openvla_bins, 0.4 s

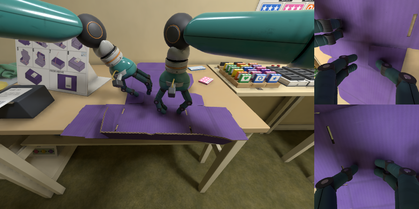R 51 18 408, 0 78 62, -99 -10 13, 34, tips 0 -27 144, 12 25 145, -12 23 145. L -61 -51 449, 44 55 71, -90 24 38, 39, tips 0 28 145, 12 -28 147, -12 -28 147. Base. Head 0 38. Camera 1043, 0 -79 -62

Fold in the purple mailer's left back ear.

128 128 128 128 128 128 67 128 128 128 128 127 128 128 126 128 129 129 129 128 128 128 78 128 126 128 128 129 128 128 130 128 128 128 128 128 128
